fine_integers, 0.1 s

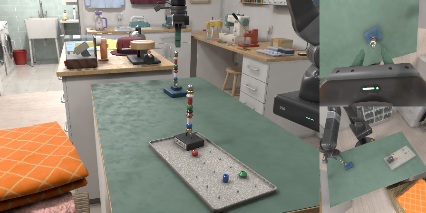R 478 -398 227, 0 0 -100, -45 -89 0, 50. Base. Camera 1128 736 407, -42 -84 -34, -89 45 0
47776,-39767,22732,30548,-7243,27,4966,0,0,0

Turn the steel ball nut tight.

46207,-38253,25850,30570,-7210,24,4966,-9,-18,-1
